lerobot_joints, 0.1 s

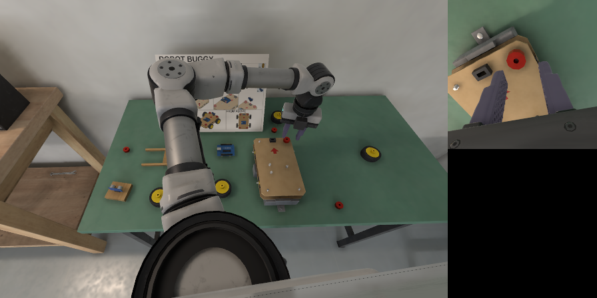R joints -14 99 96 103 83 82 112, 643 -301 113, 1 1 -100, -35 -94 -1, 37. Torso joints 653. Base. Head -7 54. Camera 242 -9 634, 58 -7 -81, -13 -99 0
{"j1.pos": -14.0, "j2.pos": 98.6, "j3.pos": 96.5, "j4.pos": 103.0, "j5.pos": 83.3, "j6.pos": 82.4, "j7.pos": 112.4, "grip.pos": 33, "t1.pos": 652.8, "forward.pos": 0.0, "left.pos": 0.0, "turn_left.pos": 0.0, "pan.pos": -7.4, "tilt.pos": 54.3}

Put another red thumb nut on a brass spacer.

{"j1.pos": -11.6, "j2.pos": 100.8, "j3.pos": 95.6, "j4.pos": 106.5, "j5.pos": 81.2, "j6.pos": 82.3, "j7.pos": 88.7, "grip.pos": 33, "t1.pos": 652.8, "forward.pos": 0.2, "left.pos": 0.1, "turn_left.pos": 0.0, "pan.pos": -7.3, "tilt.pos": 54.3}
